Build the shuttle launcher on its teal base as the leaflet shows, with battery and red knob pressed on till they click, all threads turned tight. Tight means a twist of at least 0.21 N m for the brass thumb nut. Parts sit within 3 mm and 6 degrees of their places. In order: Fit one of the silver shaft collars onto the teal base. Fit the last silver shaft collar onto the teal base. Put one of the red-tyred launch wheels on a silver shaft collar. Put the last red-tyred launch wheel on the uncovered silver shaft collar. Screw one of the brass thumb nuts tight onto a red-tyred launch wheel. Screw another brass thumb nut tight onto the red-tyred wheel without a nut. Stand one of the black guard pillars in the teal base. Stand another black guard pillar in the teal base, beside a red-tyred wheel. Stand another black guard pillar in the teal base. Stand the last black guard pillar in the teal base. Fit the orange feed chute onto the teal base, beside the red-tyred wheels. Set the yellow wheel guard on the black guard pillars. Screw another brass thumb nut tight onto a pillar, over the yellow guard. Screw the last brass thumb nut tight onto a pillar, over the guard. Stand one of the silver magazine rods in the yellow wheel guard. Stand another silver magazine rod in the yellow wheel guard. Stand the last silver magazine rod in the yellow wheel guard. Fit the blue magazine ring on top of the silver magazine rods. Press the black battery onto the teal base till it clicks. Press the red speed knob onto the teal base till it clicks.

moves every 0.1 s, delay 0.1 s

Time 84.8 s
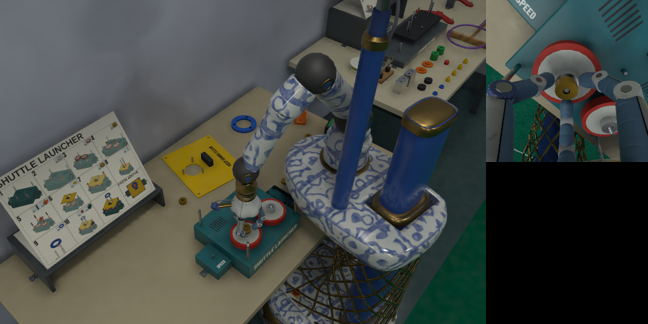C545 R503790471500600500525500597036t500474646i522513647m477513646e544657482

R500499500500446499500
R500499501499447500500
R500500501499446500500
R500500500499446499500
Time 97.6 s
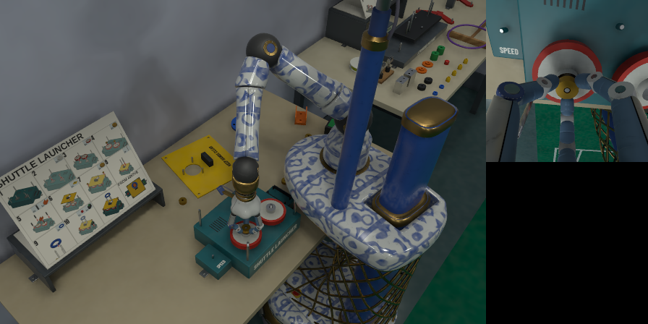C545 R503790471500600500597500524023t500481647i517509646m483510646e517669526

R501499500501554499500
R501500500500554500500m508495496
R501499500500554500500
R501499500501554500500
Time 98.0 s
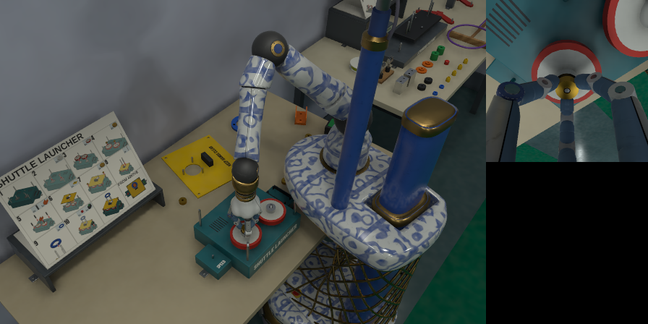C545 R503790471500600499588500453022t500481647i517509646m483510646e520665521

R501500500501553499500
R501500500500554500500
R501499500500554500500
R501499499501553500500
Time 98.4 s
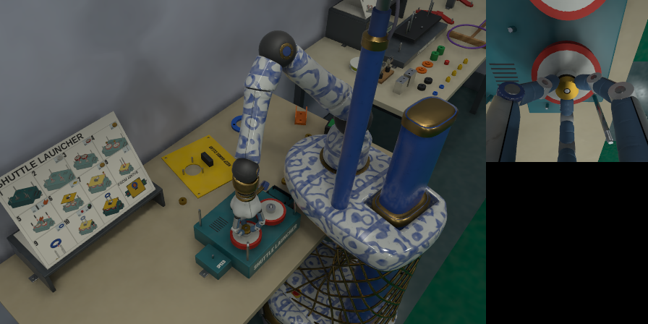C545 R503790471500600499523499403022t500481647i517509646m483510646e525661513

R500500499501554500500
R500500500500554500500
R501500500500554500500t500509496i490494495
R500500500500554500500
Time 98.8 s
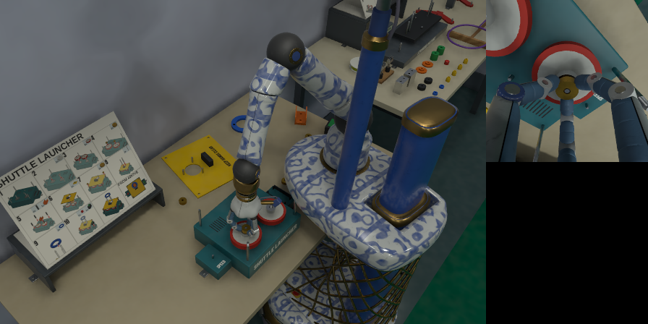C545 R504790471500600500444499417022t500481647i516509646m483510646e529658506

R500499500500554500500
R500499500501553500500
R500500500501554500500
R500500500500554500500
